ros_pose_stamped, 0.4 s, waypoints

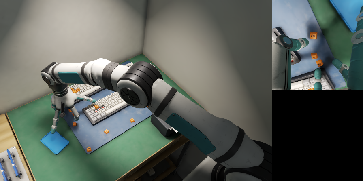R 721 212 48, -6 -5 -100, 99 13 -7, 74, tips 0 -45 147, 111 -36 131, 26 36 146, -26 38 147, -113 -36 129. Base. Camera 107 382 895, 48 -45 -75, -63 -77 5
pose: {position: {x: 0.7211, y: 0.2121, z: 0.0481}, orientation: {x: -0.660, y: -0.751, z: 0.039, w: 0.006}}
gripper: {position: 0.0741}
thumb: {thumb_x: 0.0000, thumb_y: -0.0446, thumb_z: 0.1466}
index: {index_x: 0.1111, index_y: -0.0361, index_z: 0.1308}
middle: {middle_x: 0.0262, middle_y: 0.0363, middle_z: 0.1464}
ring: {ring_x: -0.0260, ring_y: 0.0375, ring_z: 0.1470}
little: {little_x: -0.1131, little_y: -0.0365, little_z: 0.1287}
base: {forward: 0.0000, left: 0.0000, turn_left: 0.000}

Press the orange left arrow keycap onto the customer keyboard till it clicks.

pose: {position: {x: 0.7214, y: 0.2107, z: 0.0535}, orientation: {x: -0.658, y: -0.752, z: 0.038, w: 0.008}}
gripper: {position: 0.0725}
thumb: {thumb_x: 0.0000, thumb_y: -0.0427, thumb_z: 0.1466}
index: {index_x: 0.1139, index_y: -0.0374, index_z: 0.1278}
middle: {middle_x: 0.0253, middle_y: 0.0349, middle_z: 0.1464}
ring: {ring_x: -0.0250, ring_y: 0.0347, ring_z: 0.1470}
little: {little_x: -0.1135, little_y: -0.0365, little_z: 0.1293}
base: {forward: 0.0001, left: 0.0000, turn_left: 0.000}
